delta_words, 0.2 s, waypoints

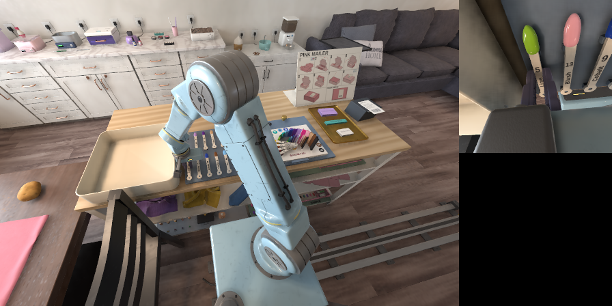R -186 575 384, 0 100 -1, 98 0 21, 11. Camera 608, 0 78 62, 100 0 0

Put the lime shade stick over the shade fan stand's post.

R right 5 up 15 tipaway 0 close 11
